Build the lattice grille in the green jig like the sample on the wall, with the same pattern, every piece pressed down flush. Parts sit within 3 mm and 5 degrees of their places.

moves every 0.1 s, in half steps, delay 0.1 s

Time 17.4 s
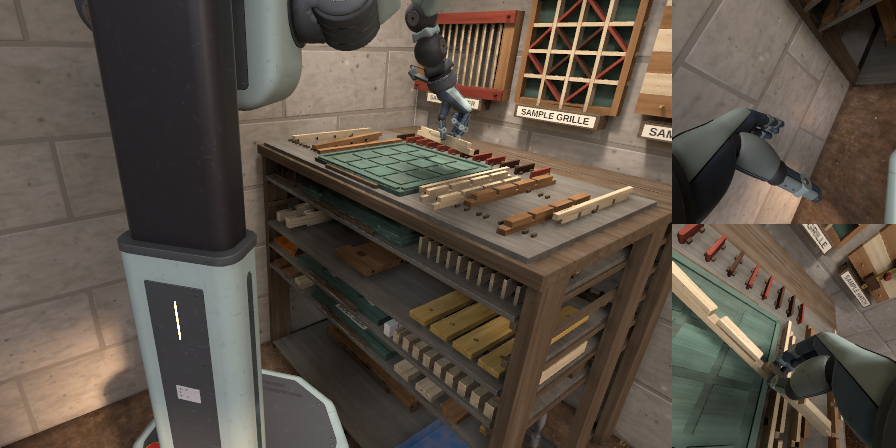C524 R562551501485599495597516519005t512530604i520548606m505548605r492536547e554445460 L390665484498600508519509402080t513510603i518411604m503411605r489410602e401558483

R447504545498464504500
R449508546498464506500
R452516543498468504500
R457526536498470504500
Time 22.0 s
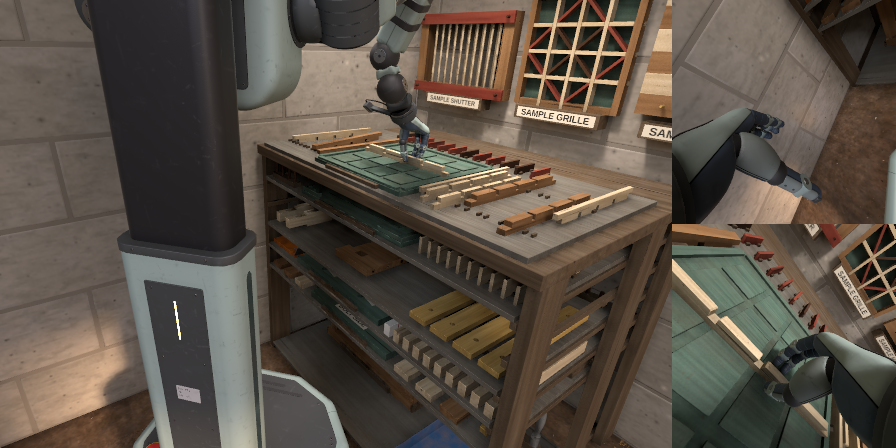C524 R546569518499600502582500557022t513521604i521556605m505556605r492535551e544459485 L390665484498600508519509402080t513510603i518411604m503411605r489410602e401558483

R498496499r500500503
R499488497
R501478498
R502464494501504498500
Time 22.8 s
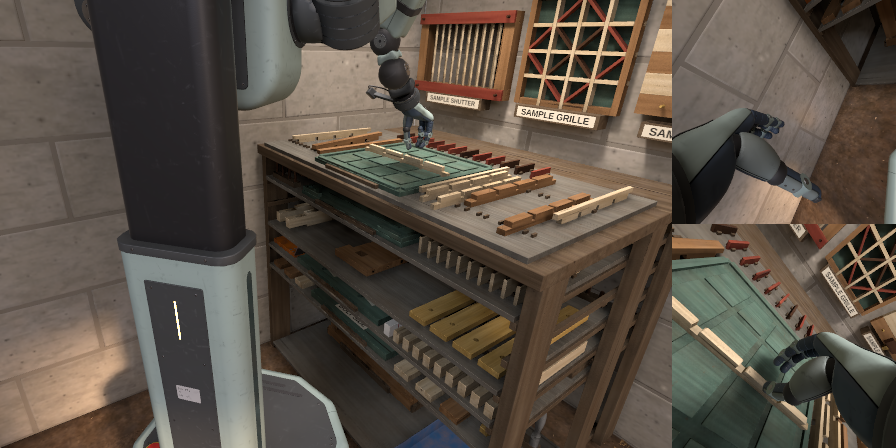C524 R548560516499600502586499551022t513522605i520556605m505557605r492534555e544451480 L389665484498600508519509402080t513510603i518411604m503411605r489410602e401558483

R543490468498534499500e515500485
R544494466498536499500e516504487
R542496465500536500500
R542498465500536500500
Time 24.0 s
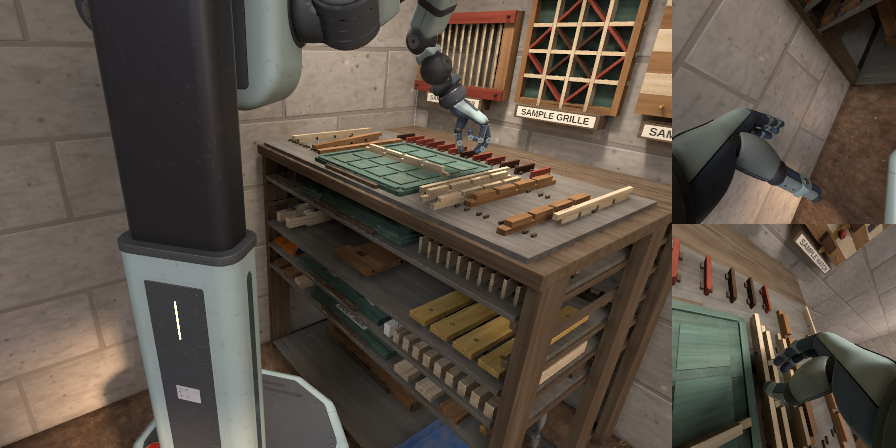C524 R578558495500600501596500473022t513522605i520556605m505557605r492534555e553453471 L390665484498600508519509402080t513510603i518411604m503411605r489410602e401558483

R542498465500534500500
R542500467500536500500
R542498467500536500500
R542500465498536499500
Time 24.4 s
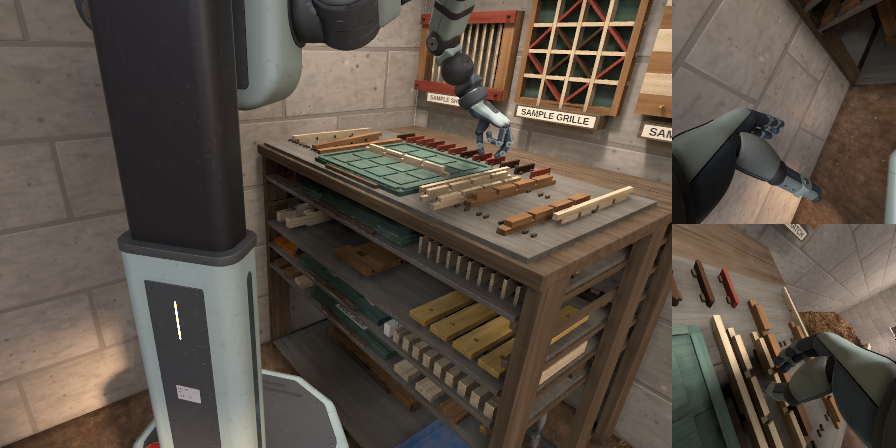C524 R587558487500600501586501449022t513522605i520556605m505557605r492534555e556455467 L390665484498600508519509402080t513510603i518411604m503411605r489410602e401558483

R542502467500534500500e516522492
R538506470500532500500e516526492
R536508471500530500500
R530512475500524500500
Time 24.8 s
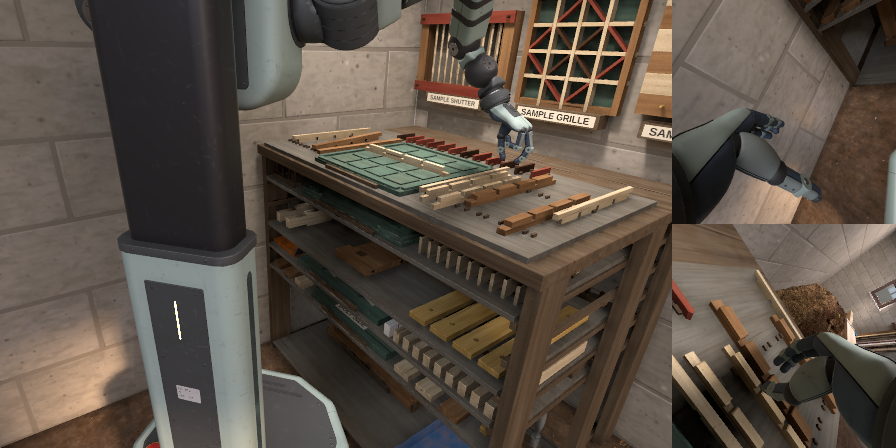C524 R597559480500600500569501428022t513522605i520556605m505557605r492534555e560459465 L390665484498600508519509402080t513510603i518411604m503411605r489410602e401558483

R523516481500518500500
R513518488500514500500
R505518493
R502510496501502498500
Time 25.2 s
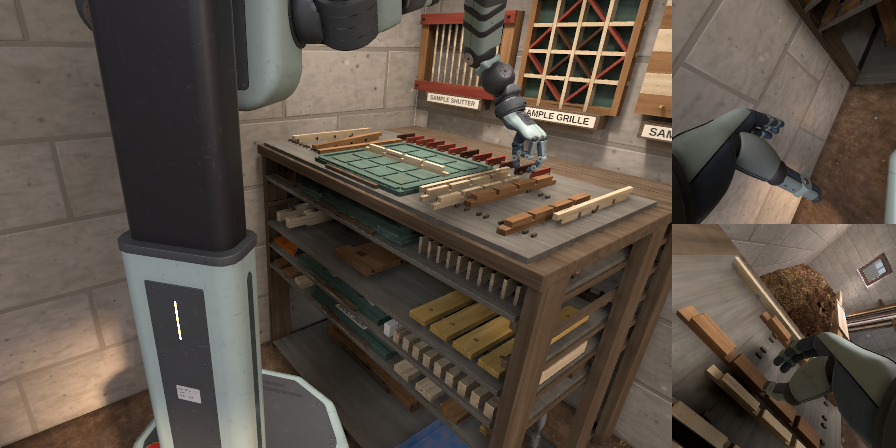C524 R603563476499600500557501418022t513522605i520556605m505557605r492534555e562464465 L390665484498600508519509402080t513510603i518411604m503411605r489410602e401558483

R499502497
hold
hold
R498502499498500499500
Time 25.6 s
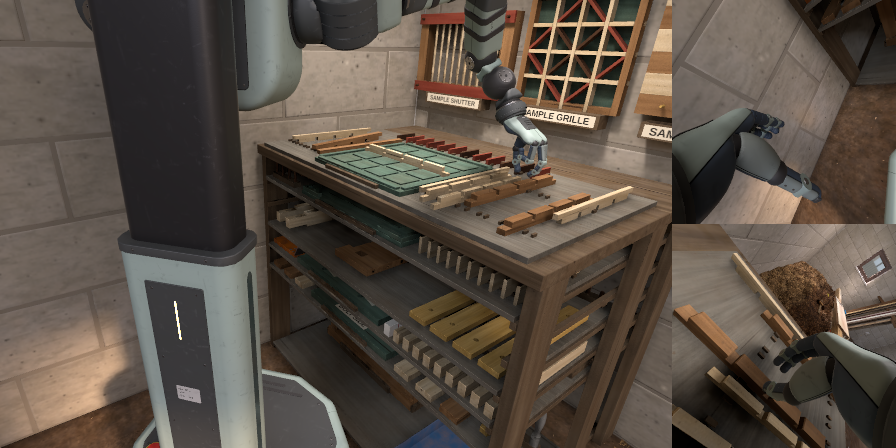C524 R603564475500600501556501417022t513522605i520556605m505557605r492534555e562465466 L390665484498600508519509402080t513510603i518411604m503411605r489410602e401558483

R497506501
R497508501
R497506501
hold
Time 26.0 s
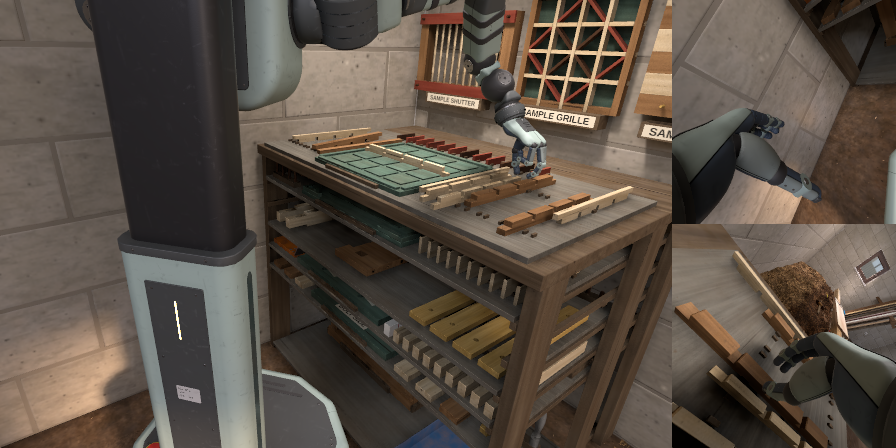C524 R603566476500600500556500417022t513522605i520556605m505557605r492534555e562467467 L390665484498600508519509402080t513510603i518411604m503411605r489410602e401558483

hold
hold
R499500497
R499502497
R499506497
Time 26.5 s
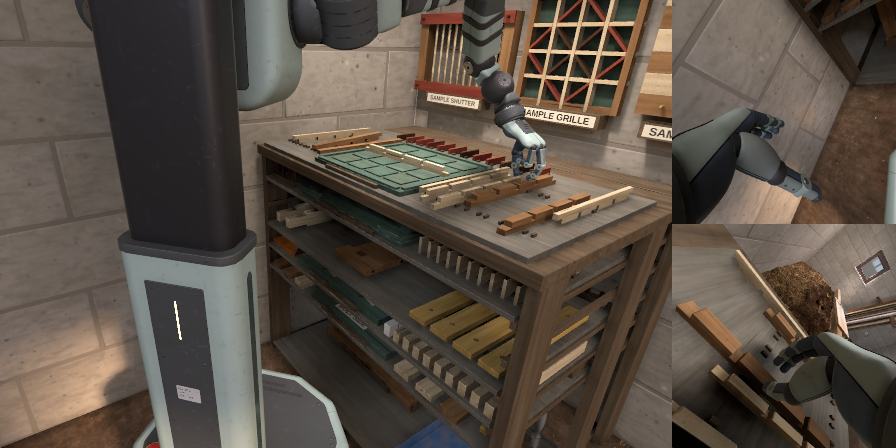C524 R603567476500600500556500417022t513522605i520556605m505557605r492534555e562467467 L390665484498600508519509402080t513510603i518411604m503411605r489410602e401558483

R498508499
R498512499
R498514499
R499512497
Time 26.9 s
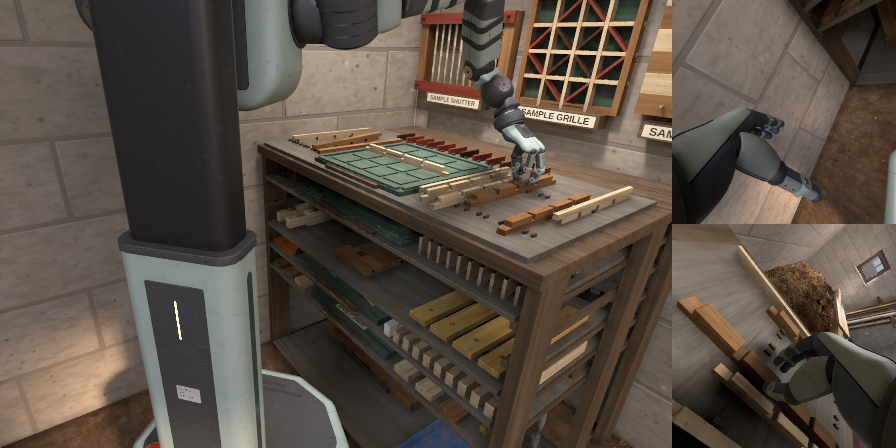C524 R603569476500600500556500417022t513522605i520556605m505557605r492534555e562469468 L390665484498600508519509402080t513510603i518411604m503411605r489410602e401558483

R496510498
R496508498
R498504499
hold
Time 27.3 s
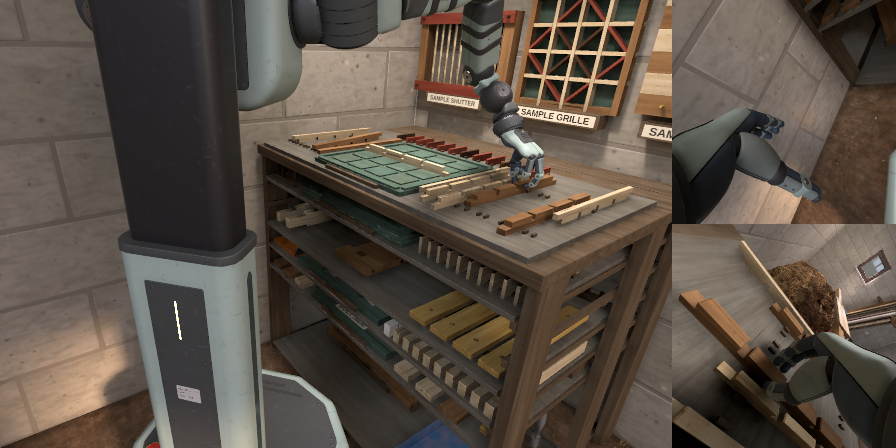C524 R603572476500600500556500417022t513522605i520556605m505557605r492534555e562471469 L390665484498600508519509402080t513510603i518411604m503411605r489410602e401558483

hold
Rt500503499m500499500
Rt500506499i500496500m500496500
Rt500505500
Rt500499500i500496500m501495500
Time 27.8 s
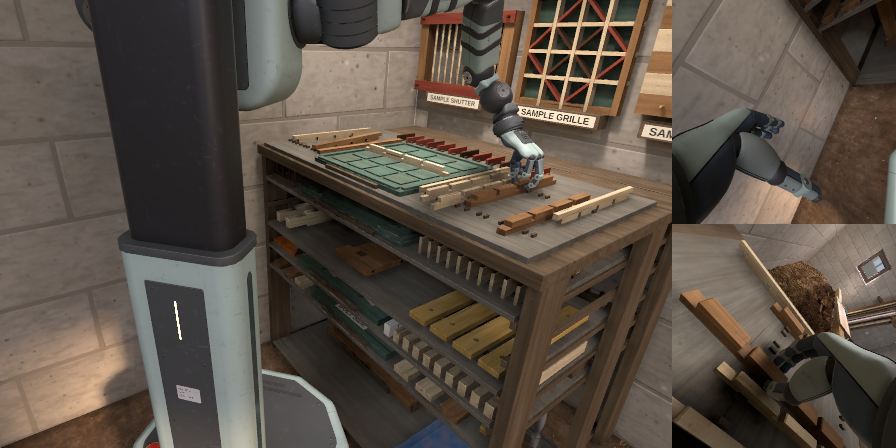C524 R603572476500600500556500417020t513523604i520556605m505556605r492534555e562471469 L390665484498600508519509402080t513510603i518411604m503411605r489410602e401558483

Ri500496500m501495500
Ri500496500m500495500
Ri500495500m500501500
Ri500495500
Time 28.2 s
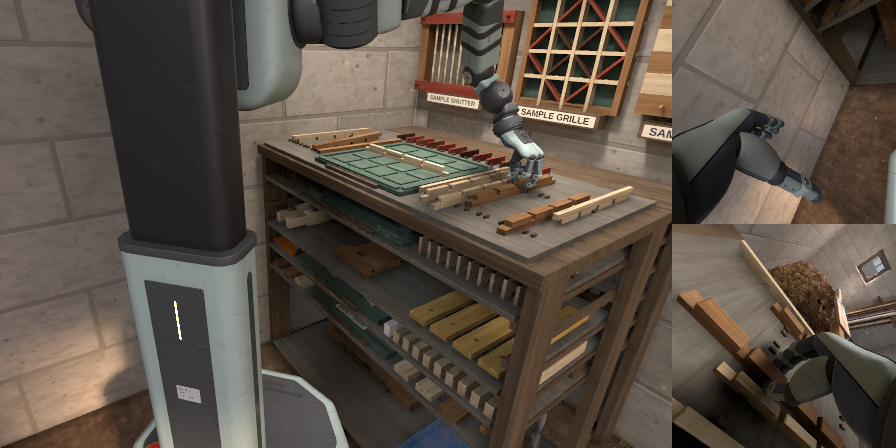C524 R603572476500600500556500417016t513522605i520551605m506550606r492534555e562471469 L390665484498600508519509402080t513510603i518411604m503411605r489410602e401558483

Rt500505499i500499499m500497499
Rt501513497i499496498m499492498r500500499
Rt502520494i498492496m499490496r500500497
Rt502521493i498491496m499491495
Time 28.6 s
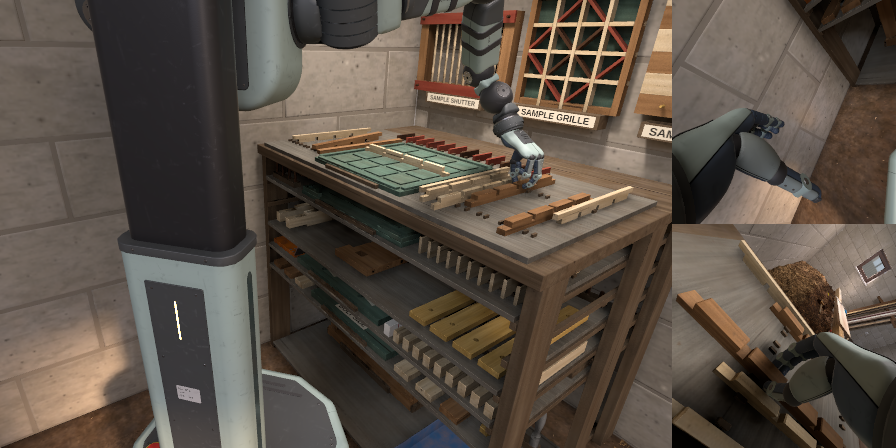C524 R603572476500600500556500417014t513523604i520549605m505549605r492534555e562471469 L390665484498600508519509402080t513510603i518411604m503411605r489410602e401558483

Ri498490496m500490495
Rr500500498
Rr500500498
Rm499491496r500500498
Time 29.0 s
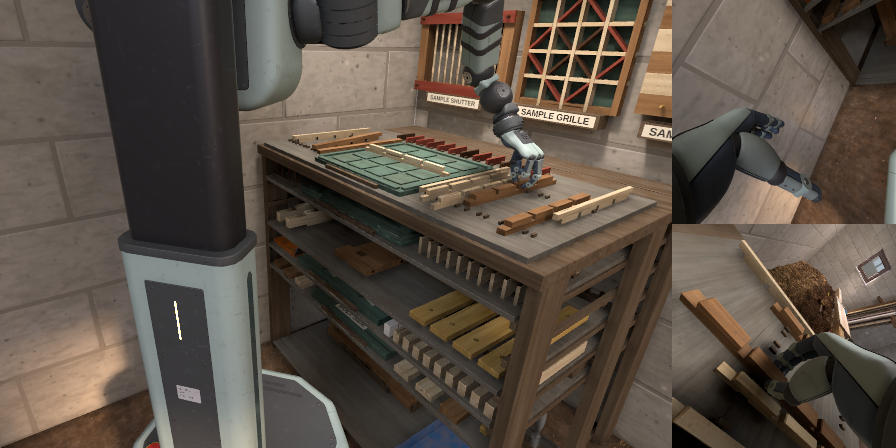C524 R603572476500600500556500417013t513524604i519549605m506549605r492534551e562471469 L390665484498600508519509402080t513510603i518411604m503411605r489410602e401558483

hold
Rr500500498
R496486498
R497472497
R499456497t501519494r500501499
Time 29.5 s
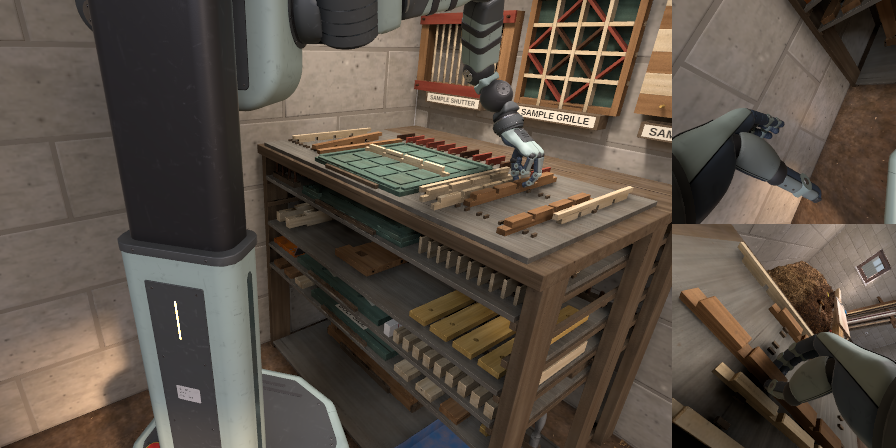C524 R603570476500600500556500417013t513524604i519549605m506549605r492534549e562470469 L390665484498600508519509402080t513510603i518411604m503411605r489410602e401558483

R498442499
R492432510500492500500
R486430523500484500500i499491497r500501499
R479448537502476501500
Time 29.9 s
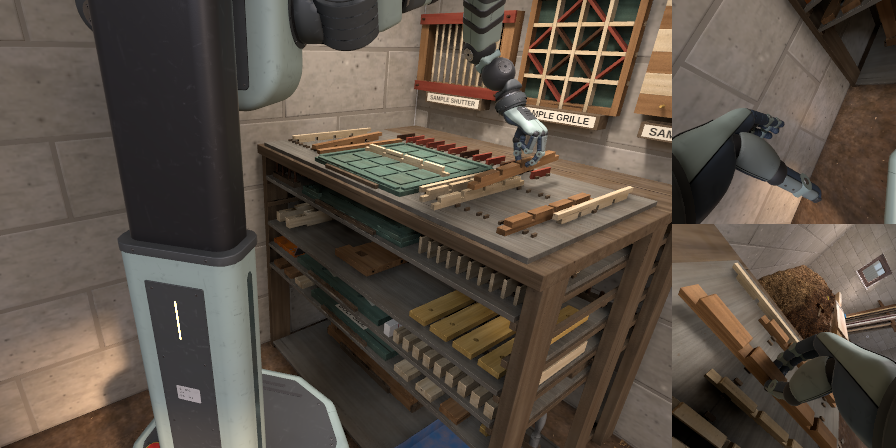C524 R603558478500600500560500420013t512524604i519549605m506549605r492535548e561462465 L390665484498600508519509402080t513510603i518411604m503411605r489410602e401558483

R473470550501468503500
R471486555501464503500
R471492555501464503500
R471496555503466503500
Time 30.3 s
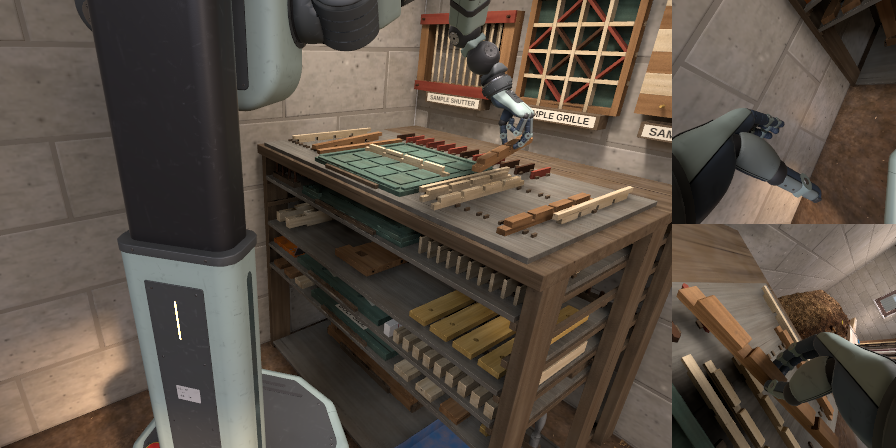C524 R597552489498600501577502437013t512524604i520549605m506549605r492536547e557455466 L390665484498600508519509402080t513510603i518411604m503411605r489410602e401558483

R472496553503466503500
R472496553501464503500
R471498555501464503500
R471498555503464503500
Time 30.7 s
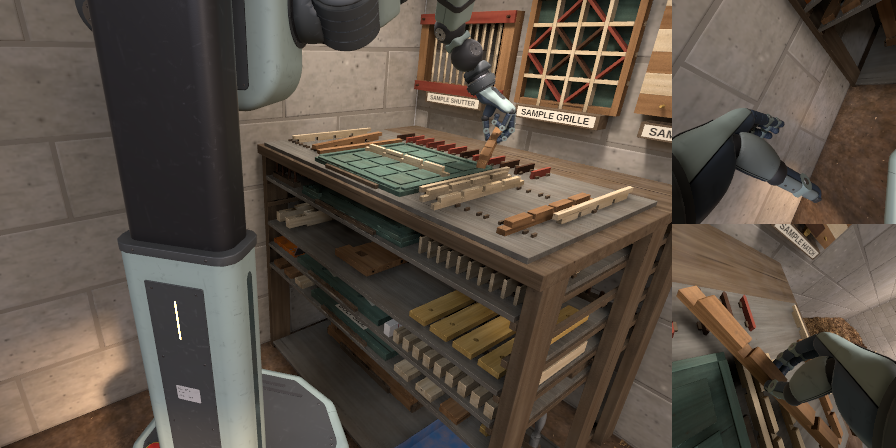C524 R591552502496600501591505460013t512524604i520549605m506549605r492536547e553453470 L390665484498600508519509402080t513510603i518411604m503411605r489410602e401558483

R471498555503464503500
R471498555501464503500
R471498555501466503500
R470496557500466504500
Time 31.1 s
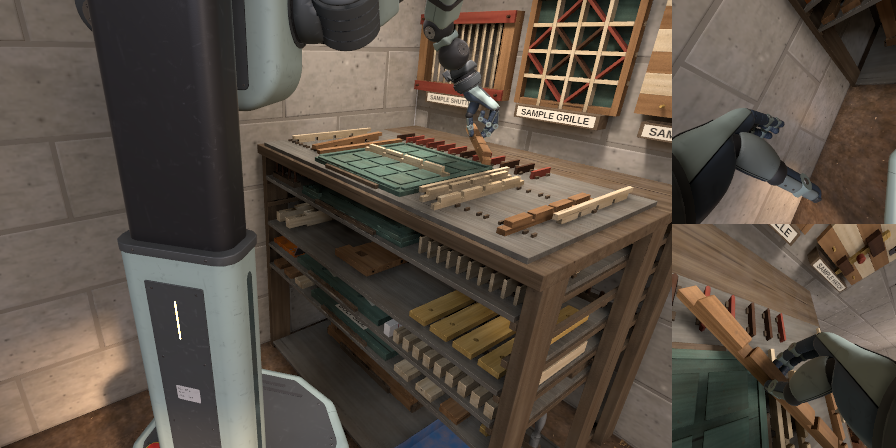C524 R585552514493600501599507486013t512524604i520549605m506549605r492536547e550452474 L390665484498600508519509402080t513510603i518411604m503411605r489410602e401558483

R471498555500464504500
R471498555498464504500
R471496555499464502500
R470498557501464503500
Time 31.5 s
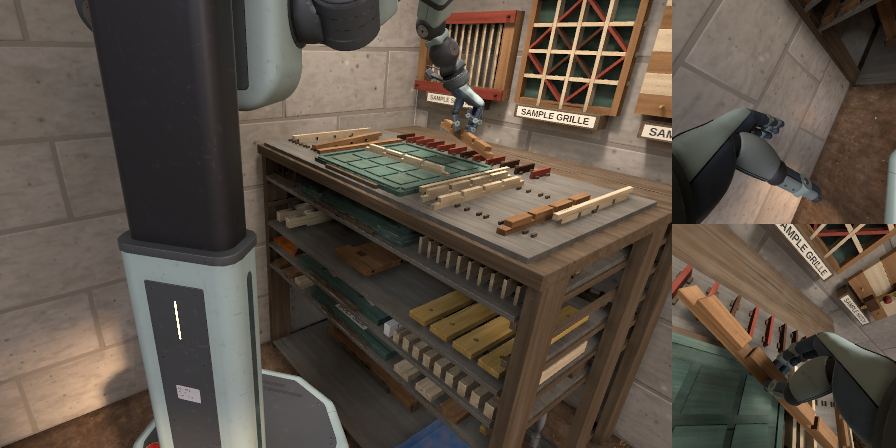C524 R579552527490599498599510514013t512524604i520549605m506549605r492536547e547452477 L390665484498600508519509402080t513510603i518411604m503411605r489410602e401558483

R471500555500466504500t502519494m499489495
R471504555498466504500
R471508555499464502500
R472516551499466502500
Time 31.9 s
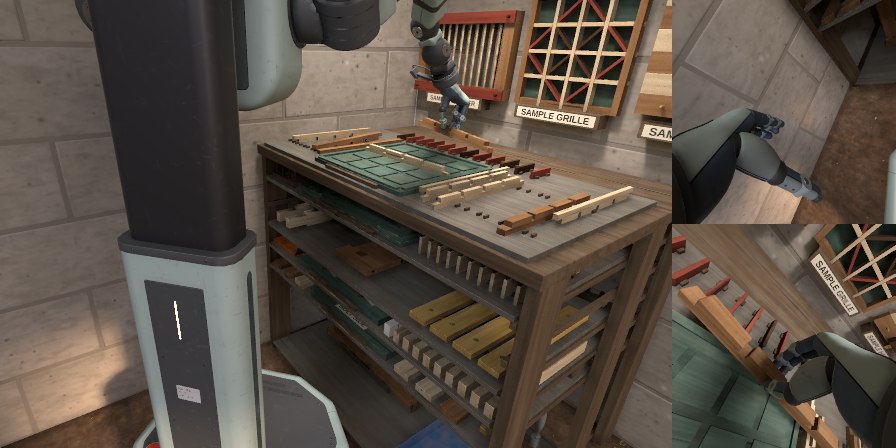C524 R573553540489599495591512540013t513524604i520549605m506549605r492536547e544454482 L390665484498600508519509402080t513510603i518411604m503411605r489410602e401558483

R475522546498470504500
R483532532499478502500
R490540520502488501500
R494534508
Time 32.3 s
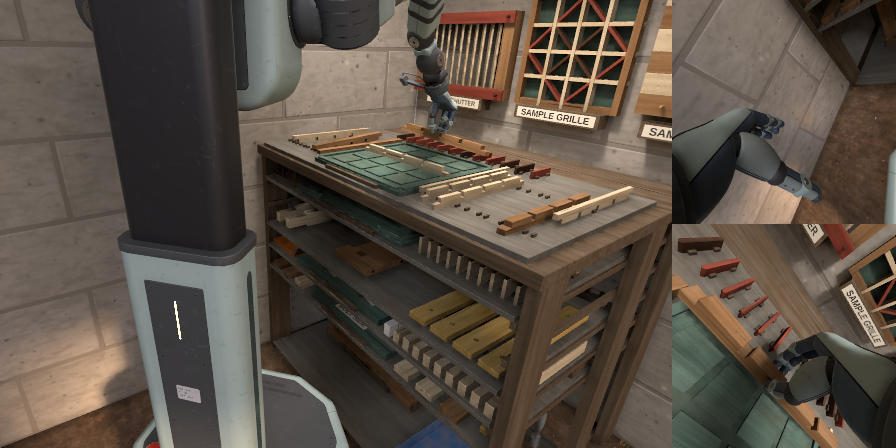C524 R569559549489599491581514557013t513524604i520549605m506549605r492536547e542459487 L390665484498600508519509402080t513510603i518411604m503411605r489410602e401558483

R497522501500498500500
R497510497
hold
hold
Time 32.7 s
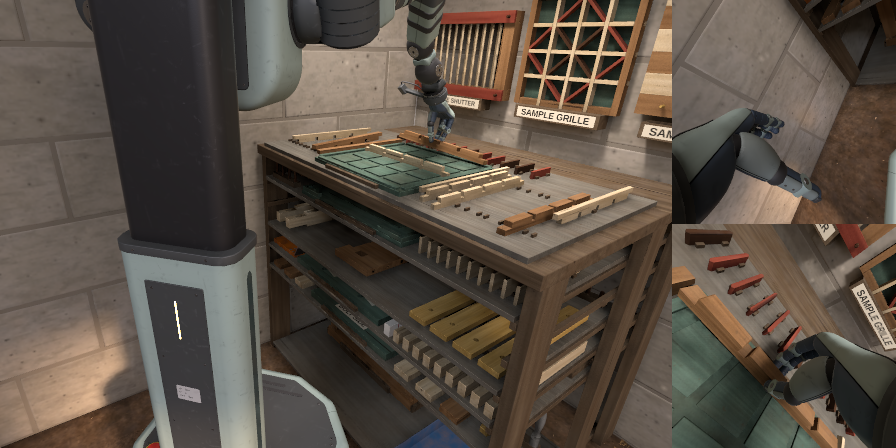C524 R569564550489599491580514558013t513524604i520549605m506549605r492536547e542463489 L390665484498600508519509402080t513510603i518411604m503411605r489410602e401558483

hold
R503502497
R505508498499502497500
R503510497
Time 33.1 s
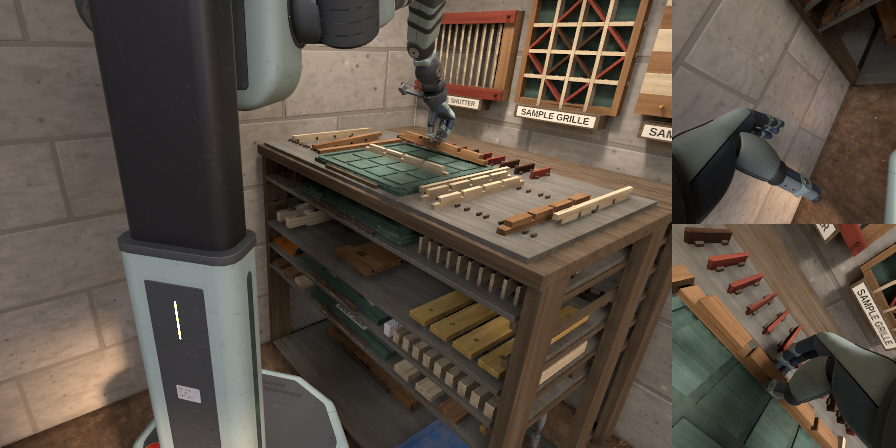C524 R569565549489599491580514558013t513524604i520549605m506549605r492536547e542464489 L390665484498600508519509402080t513510603i518411604m503411605r489410602e401558483

R501508498
R502506496
R500504494
R500504496498500499500
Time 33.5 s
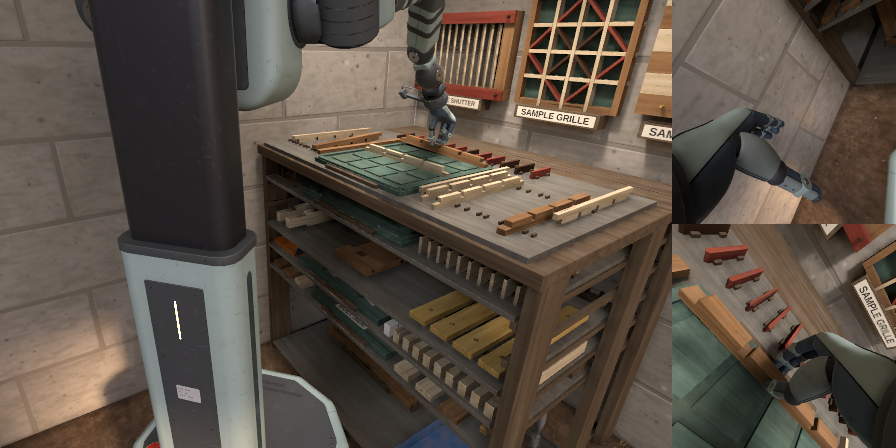C524 R570567549490599491581514557013t513524604i520549605m506549605r492536547e542466490 L390665484498600508519509402080t513510603i518411604m503411605r489410602e401558483

R501504498
R502504501497500497500
R504500502
R504498502502500496500
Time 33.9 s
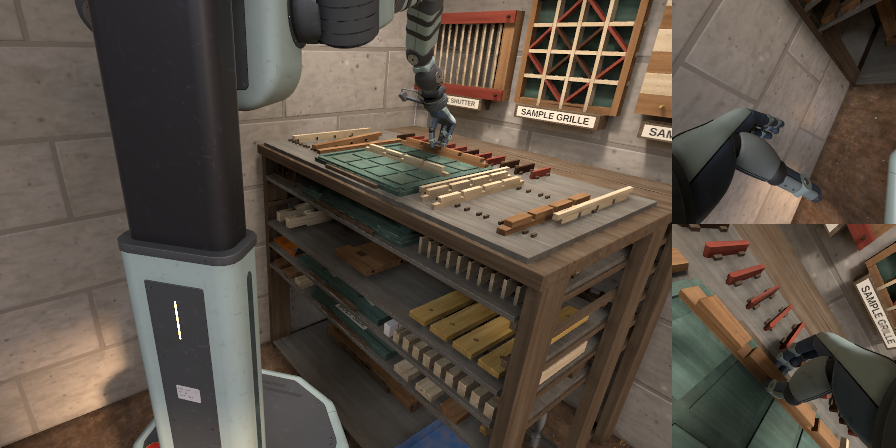C524 R571568549491599489581514557013t513524604i520549605m506549605r492536547e541467491 L390665484498600508519509402080t513510603i518411604m503411605r489410602e401558483

R502500501505500493500
R498500499507500488500
R495500496508500486500
R495502496509500489500
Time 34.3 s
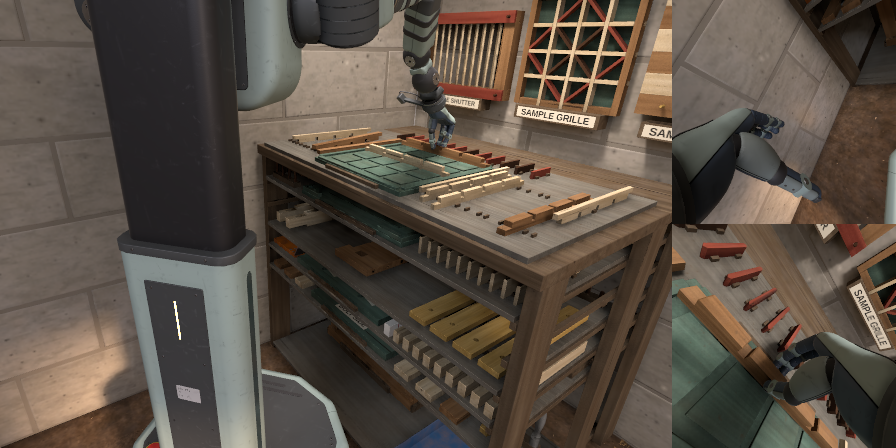C524 R571568550497600493582506557013t513523604i520548605m505548605r492536547e540467492 L389665484498600508519509402080t513510603i518411604m503411605r489410602e401558483

R497502497507500492500
hold
R498498499501500498500
hold
